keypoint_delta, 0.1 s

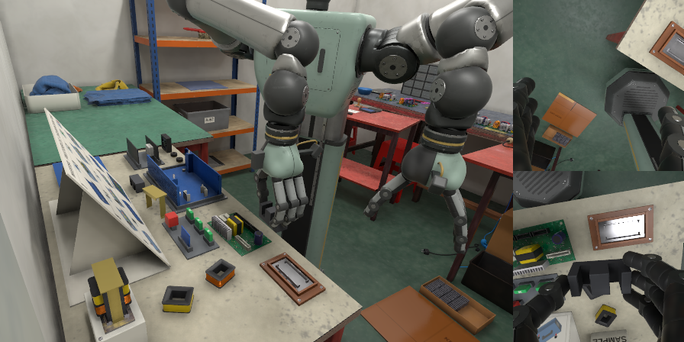R 57 338 534, 0 100 0, 52 0 -86, 61, tips 0 -39 145, 23 34 147, 0 40 147, -23 34 147. L 302 306 461, 0 100 0, -88 -1 48, 126, tips 0 76 145, 23 -74 147, 0 -74 147, -23 -74 147. Base. Camera 495, 3 43 90, 100 -6 0

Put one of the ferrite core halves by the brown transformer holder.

R498499502509499486493499512t500503500i500501500m500494500r500501500 L498499502501500500501499499 B501526530
